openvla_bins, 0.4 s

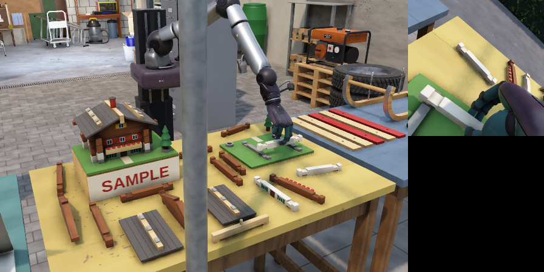R 288 13 1393, -4 88 47, 46 44 -77, 13, tips 15 32 124, 23 60 125, 6 60 125, -10 42 56, -22 42 51. Base. Camera 616, 0 -92 -38

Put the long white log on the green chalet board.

129 133 130 128 128 128 0 128 128 128 128 128 128 128 128 128 128 128 128 128 128 128 128 128 128
